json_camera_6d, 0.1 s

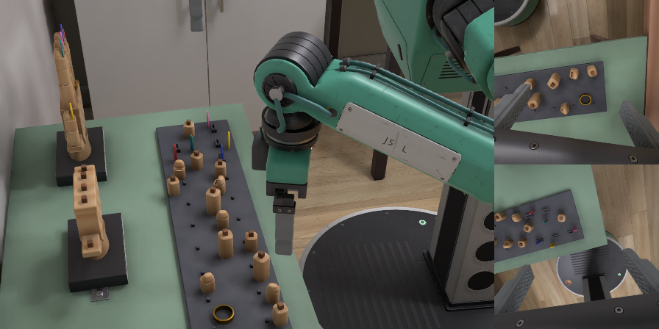R -88 -268 1218, 1 78 62, -10 -62 78, 110. L 52 61 914, 1 78 62, -13 62 -77, 110. Base. Camera 787, 0 -79 -62
{"right": {"position": [-0.088, -0.268, 1.218], "rotation": [-0.995, 0.066, -0.072, -0.097, -0.617, 0.781], "gripper": 0.110}, "left": {"position": [0.052, 0.061, 0.914], "rotation": [0.992, 0.074, -0.105, -0.129, 0.620, -0.774], "gripper": 0.110}, "base": [0.000, 0.000, 0.000]}

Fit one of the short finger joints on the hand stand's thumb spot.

{"right": {"position": [-0.088, -0.268, 1.218], "rotation": [-0.995, 0.066, -0.072, -0.097, -0.617, 0.781], "gripper": 0.110}, "left": {"position": [0.050, 0.062, 0.915], "rotation": [0.982, 0.111, -0.154, -0.190, 0.611, -0.769], "gripper": 0.110}, "base": [0.000, 0.000, 0.000]}
